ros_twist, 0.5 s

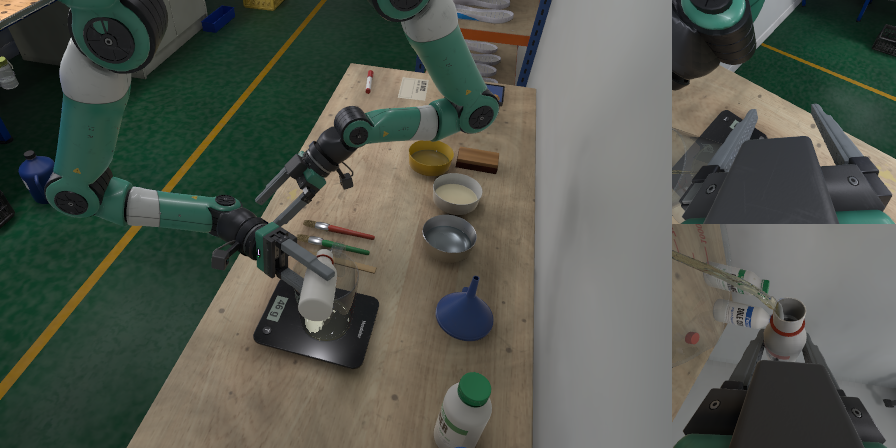R 248 -28 237, 91 42 2, -7 11 99, 49. L -23 -40 163, -6 -74 -67, -100 8 0, 80. Base. Camera 684 -201 837, -65 29 -70, 41 91 0

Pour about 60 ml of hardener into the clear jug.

right_twist: {linear: {x: 0.001, y: 0.001, z: 0.001}, angular: {x: 0.00, y: 0.00, z: 0.00}}
right_gripper: {position: 0.043}
left_twist: {linear: {x: 0.000, y: 0.000, z: 0.000}, angular: {x: 0.00, y: 0.00, z: 0.00}}
left_gripper: {position: 0.080}
cmd_vel: {linear: {x: 0.000, y: 0.000}, angular: {z: 0.000}}
